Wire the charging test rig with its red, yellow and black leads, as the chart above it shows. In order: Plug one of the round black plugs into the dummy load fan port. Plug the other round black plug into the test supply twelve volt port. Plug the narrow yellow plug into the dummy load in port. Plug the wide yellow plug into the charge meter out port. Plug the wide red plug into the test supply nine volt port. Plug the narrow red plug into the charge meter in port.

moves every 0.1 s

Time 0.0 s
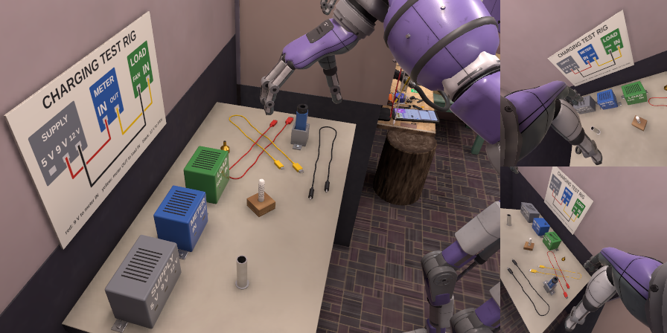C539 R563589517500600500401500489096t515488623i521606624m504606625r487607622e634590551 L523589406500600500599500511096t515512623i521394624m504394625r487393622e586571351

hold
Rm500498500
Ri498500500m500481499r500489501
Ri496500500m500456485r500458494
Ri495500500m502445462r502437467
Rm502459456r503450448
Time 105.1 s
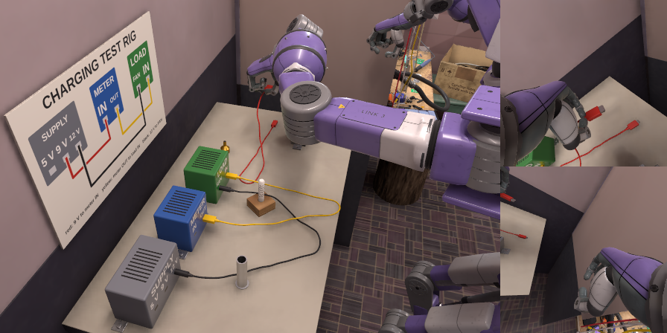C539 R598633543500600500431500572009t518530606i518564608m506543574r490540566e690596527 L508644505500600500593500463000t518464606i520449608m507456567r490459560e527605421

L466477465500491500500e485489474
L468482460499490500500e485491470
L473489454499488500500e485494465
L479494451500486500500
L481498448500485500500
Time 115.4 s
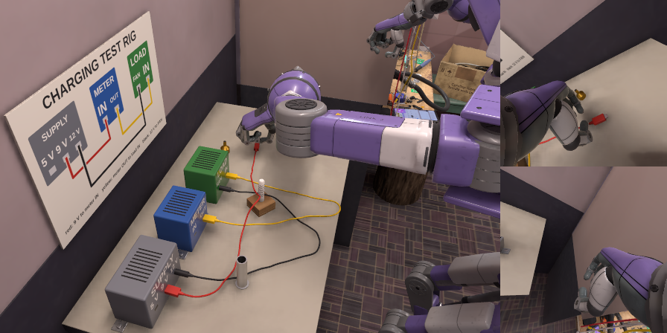C539 R598633543500600500431500572009t518530606i518564608m506543574r490540566e690596527 L505675489500600500600500499008t518469606i518436608m506456574r490460566e525610415

L499521501
L500512501
L500507500
L500506499
L500503500
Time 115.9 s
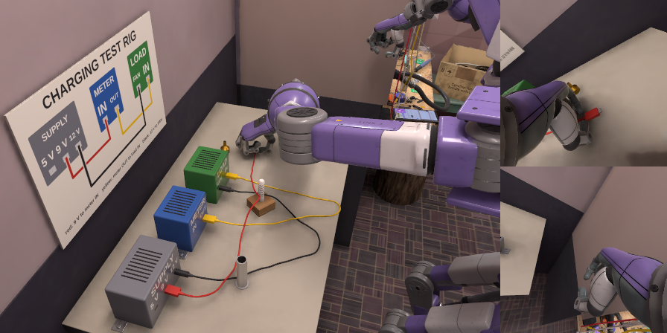C539 R598633543500600500431500572009t518530606i518564608m506543574r490540566e690595526 L505682489500600500600500499008t518469606i518436607m506456574r490460566e526614416

hold
hold
Lt500495500i500504500
hold
hold
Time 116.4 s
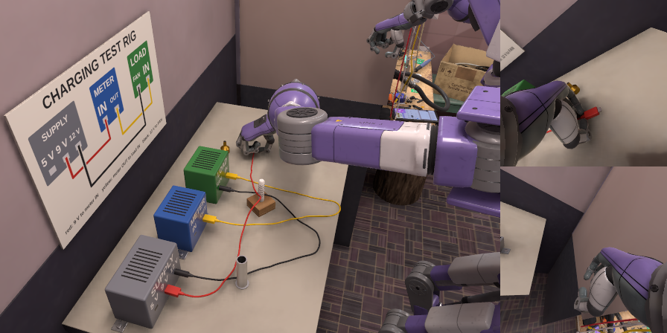C539 R598633543500600500431500572009t518530606i518564608m506543574r490540566e690596526 L505682489500600501600500499002t518465606i518439607m506456574r490460566e526614416

L501501500i500504501
Li500504501
Lt500499500i500504501
Lt500498500i501505500
Lt500497500i501505500
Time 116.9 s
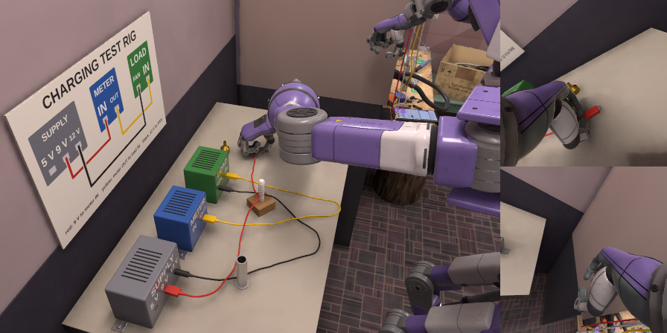C539 R598633543500600500431500572009t518530606i518564608m506543574r490540566e690596526 L505682489500600501600500499000t517463606i519445608m506456574r490460566e526614416

Lt500497500i501505500
L501501500t500500499i500500499
Lt500497498i500504498m500500498r500500499
Lt501494496i501507496m500500497r500500497
Lt501493497m500500497
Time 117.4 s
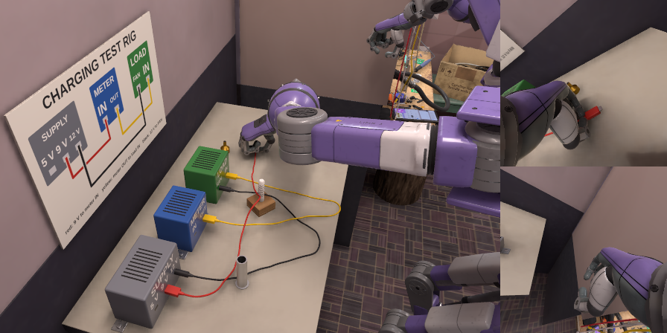C539 R598633543500600500431500572009t518530606i518564608m506543574r490540566e690596527 L505682489500600500600500499000t517463606i519447607m506456572r490460564e526614416

Lt501495498i501504498m500500497r500500497
L500500500t500496498i500503499m500500497r500500497
Lm500500497
Lm500500497r500499498
L500497500
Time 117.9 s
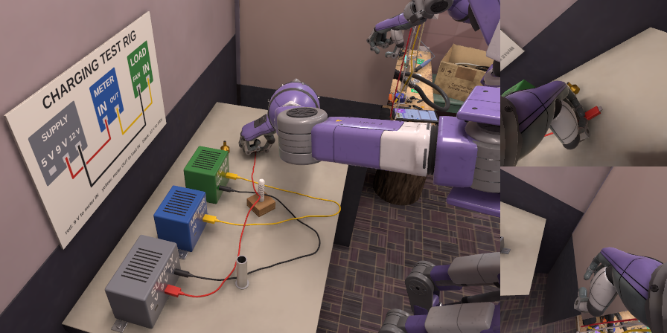C539 R598633543500600500431500572009t518530606i518564608m506543574r490540566e690596527 L505682489500600500600500499000t517463606i519447607m507456567r490459560e526614416

L500491500
L499479498
L497466494500499500500
L496456490500497500500
L496451488500496500500e491473487
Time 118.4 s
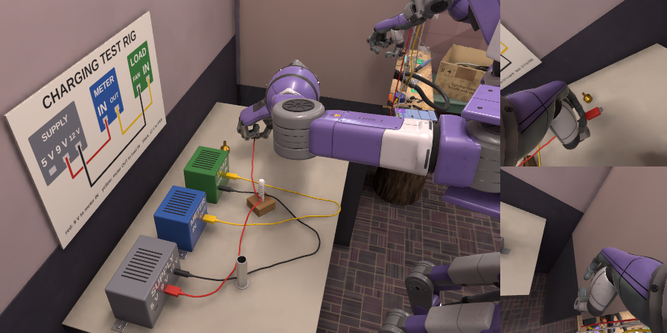C539 R598633543500600500431500572009t518530606i518564608m506543574r490540566e690596526 L504666486500600501600500502000t517462606i519447608m507456567r490459560e523608412

L495451484500496500500e491472484
L493453479500495500500e492475483
L490457472499492499500e492479477
L488467464499488499500e493482477
L486473458499484500500
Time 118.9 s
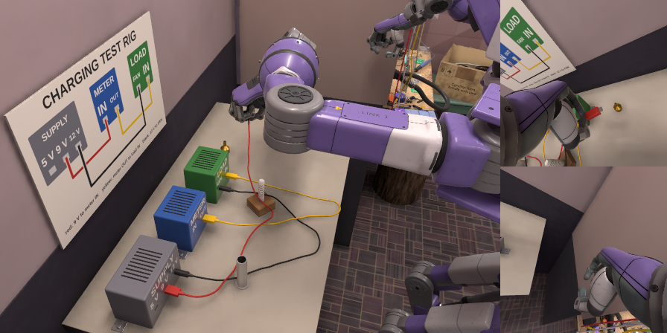C539 R598633543500600500431500572009t518530606i518564608m506543574r490540566e690596527 L499644471500600501598500517000t517462606i519447608m507456567r490459560e519595401

L485475455500483500500e494484469
L485479455500484499500e496476470
Re500500500 L485479455499484499500e500468470
L485478454499483500500e503466470
L486479455499484500500e506468471
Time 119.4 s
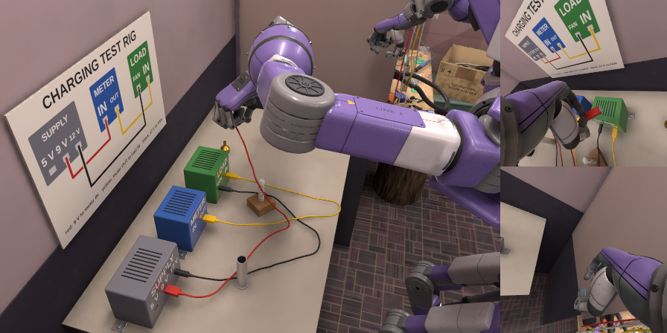C539 R598633543500600500431500572009t518530606i518564608m506543574r490540566e690595526 L492632447499600501589500546000t517462606i519447608m507456567r490459560e518582384

L486481454499484500500e507474470
L488484451499483499500e505488468
L492490456500483499500e503497473
L496500462500482500500e502501479
L500508467499482500500e503498485
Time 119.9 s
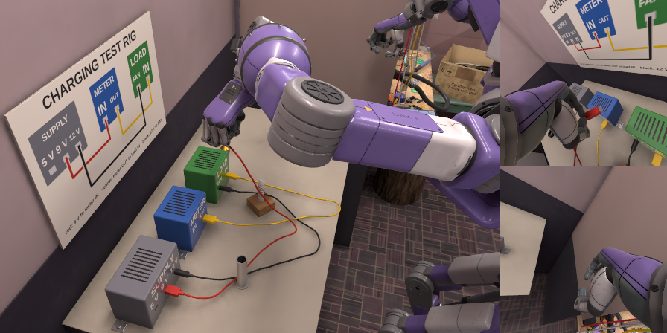C539 R598633543500600500431500572009t518530606i518564608m506543574r490540566e690596526 L488627423500600501569499572000t517462606i519447608m507456567r490459560e521576369

L504513469499481500500e503499486
L505515469499481500500
L506517469499482499500
L505519471500482499500
L504521475500481500500
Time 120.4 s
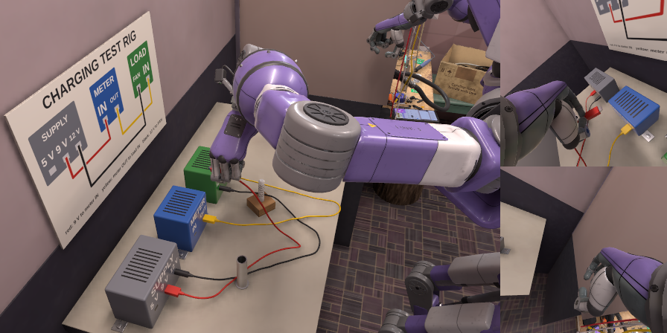C539 R598633543500600500431500572009t518530606i518564608m506543574r490540566e690596527 L491636407500600501541499591000t517462606i519447608m507456567r490459560e522579360

L501527479499484500500
L498538484499489499500
L495547489500492499500e496517502
L492550496500493500500e495515508
L491549500500494501500t501495498i501505498r500500499e494516512
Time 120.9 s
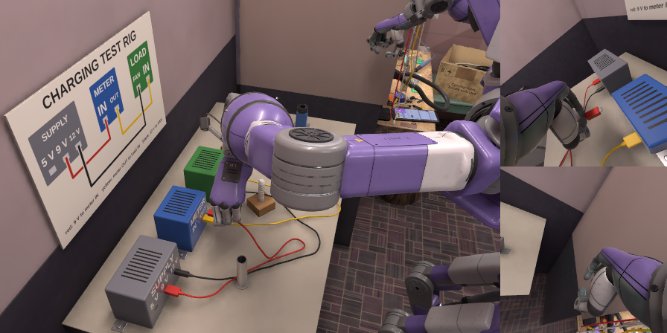C539 R598633543500600500431500572009t518530606i518564608m506543574r490540566e690596527 L488659401500600500522500598000t517462606i519447608m507456567r490459560e520587359

L492547501500495501500e495521513
L493540500500496500500t501494497i501506497m500500498r500499498e496520510
L495527500500497500500
L498514501
Lt501493497i501506496m500499498r500499498
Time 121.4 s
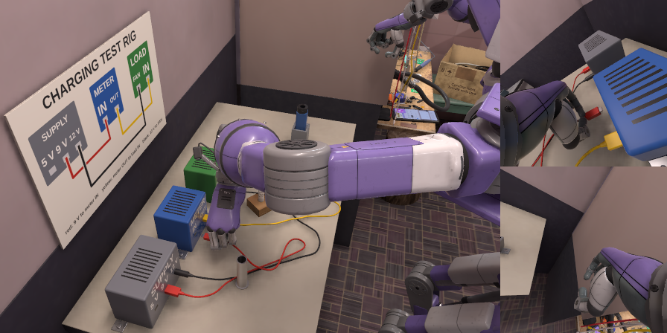C539 R598633543500600500431500572009t518530606i518564608m506543574r490540566e690596527 L486675401500600500517500599000t517462606i519448608m507456565r490458558e518596365

hold
hold
hold
hold
L497499501497500499500
L494498502493501498500
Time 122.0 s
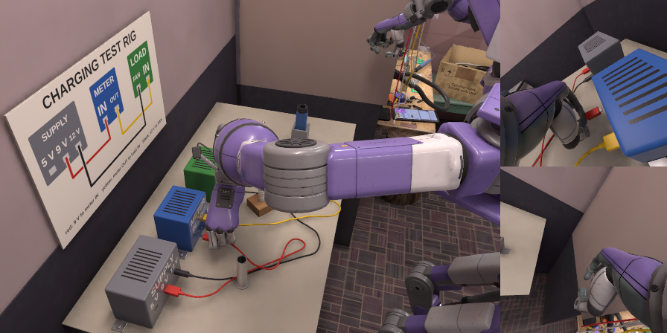C539 R598633543500600500431500572009t518530606i518564608m506543574r490540566e690596527 L485674401501600497517503598000t517462606i519448608m507455563r490457556e518596366

L494499503
L494499503498500500500
L495499502
L495500501
L495500501
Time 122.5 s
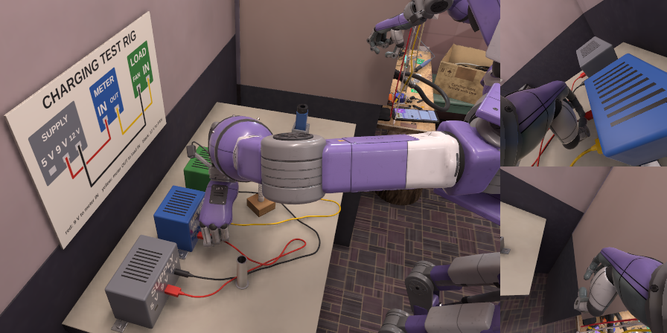C539 R598633543500600500431500572009t518530606i518564608m506543574r490540566e690596527 L482674402502600493517506598000t517462606i519447608m507455563r490457556e517596371

L495500502
L495500503
L493499503
L492499503
L492500503
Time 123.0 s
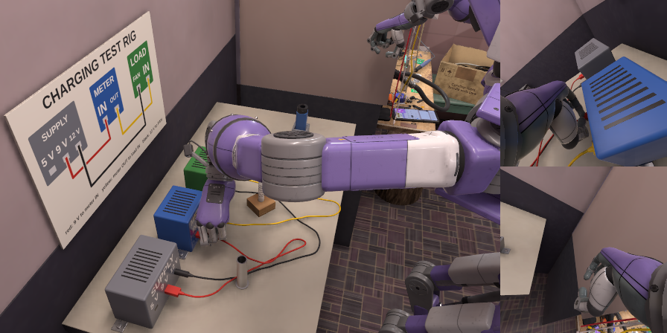C539 R598633543500600500431500572009t518530606i518564608m506543574r490540566e690596527 L481674402502600493517507598000t515461606i519447608m507455563r490457556e517597372

L493500503
hold
hold
hold
L497500501t503495497i501506496
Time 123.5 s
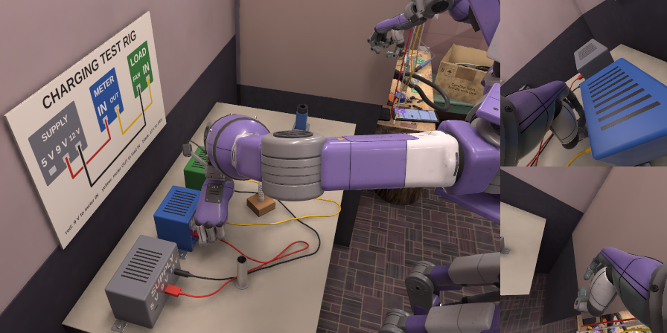C539 R598633543500600500431500572009t518530606i518564608m506543574r490540566e690596527 L480674403502600493517507598000t515461606i519447608m507455563r490457556e517597372

L499500501t503500499i500500498m500502503r500502504
L500500500t502506500i499492499m500501508r500502508
L500500500t502508502i499490500m500501509r500501507
L500500500t502509502i499490500r500501506
L501500500t502507501i500496500m500501503
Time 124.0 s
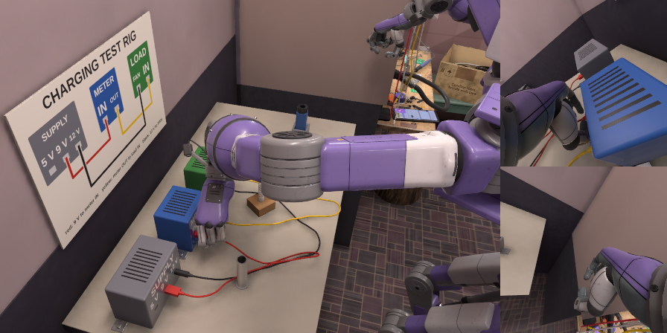C539 R598633543500600500431500572009t518530606i518564608m506543574r490540566e690596527 L480674403501600493517506598007t517469607i518436607m507457573r490459565e517597372

Lt501504499i500499500m500500502
Lt501503500
hold
L500498500t501501500
L502492500
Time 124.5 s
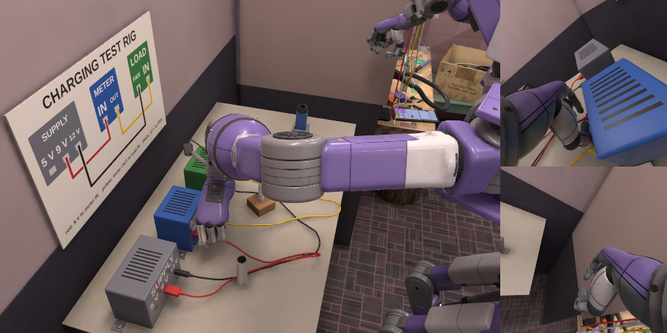C539 R598633543500600500431500572009t518530606i518564608m506543574r490540566e690596527 L481673403501600494517506598010t518471606i518436608m507457574r490460566e517597371

L505485498500501500500
L510477497500504500500t499499500
L515472495500508500500e504483481
L520471493500512500500t499499500
L523471492500515500500
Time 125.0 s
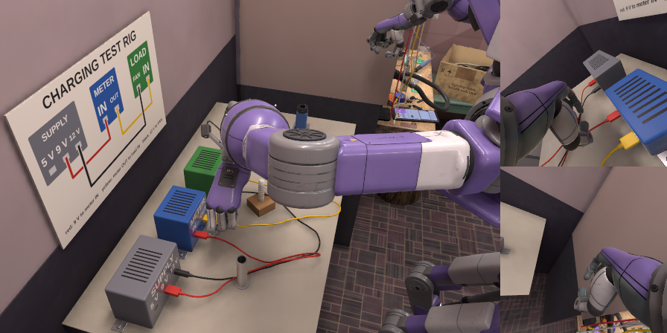C539 R598633543500600500431500572009t518530606i518564608m506543574r490540566e690596527 L488659400500600494532506595009t517470606i518436608m507457574r490460566e519590362

L524471492500517499500t500499500
L524471493500517499500
L525471492500517499500
L524471492501516499500
L522472493501515499500e512495478
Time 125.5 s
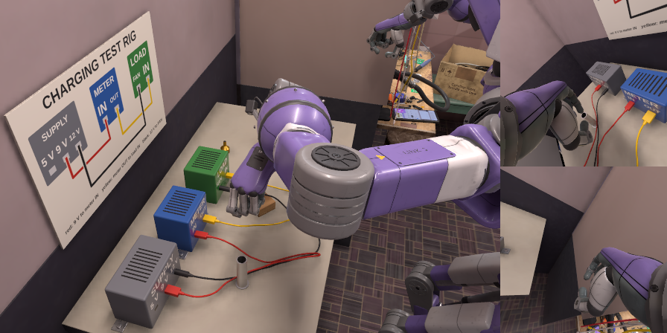C539 R598633543500600500431500572009t518530606i518564608m506543574r490540566e690596527 L501643396499600496559504580008t518470606i518436608m507457574r490460566e525586347

L519476494500514500500e511494481
L514484495500510500500e509493487
L508491497500505499500
L503496499
L501499500
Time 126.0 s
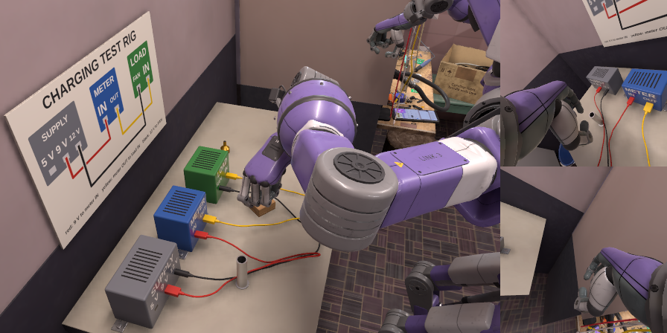C539 R598633543500600500431500572009t518530606i518564608m506543574r490540566e690596527 L507637395498600496569504572008t518470606i518436608m507457574r490460566e529584341

hold
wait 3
L500500500500501500500
hold
L500500500500500500500
hold
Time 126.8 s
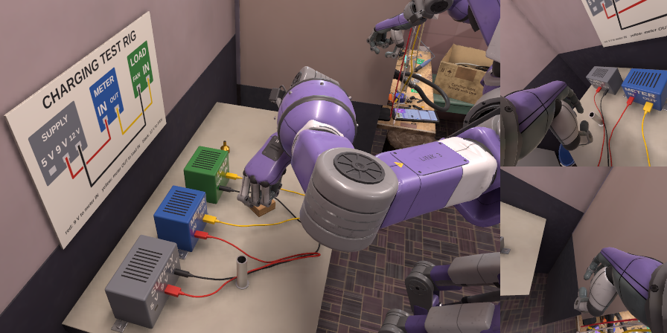C539 R598633543500600500431500572009t518530606i518564608m506543574r490540566e690596527 L507637395499600496570504572008t518470606i518436608m507457574r490460566e529584341

hold
hold
hold
hold
hold
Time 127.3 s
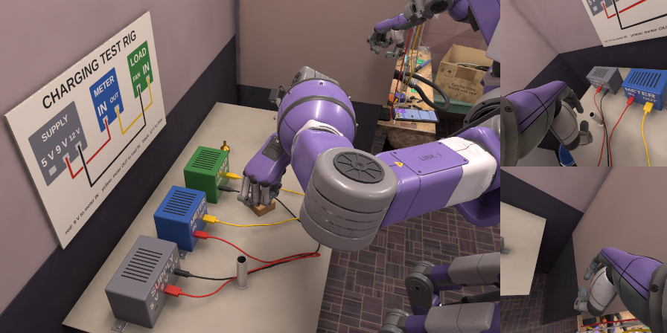C539 R598633543500600500431500572009t518530606i518564608m506543574r490540566e690596527 L507637395499600496569504572008t518470606i518436608m507457574r490460566e529584341

done
